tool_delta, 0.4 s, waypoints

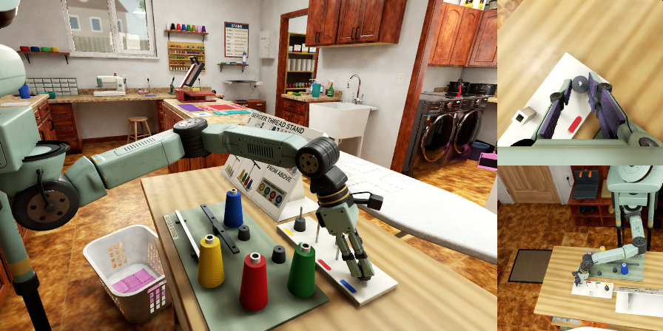R 248 387 455, 43 88 -22, -45 0 -89, 28. Base. Camera 448, 1 36 93, 100 -2 0

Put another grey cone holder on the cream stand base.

R492500515500500500472 B500500500
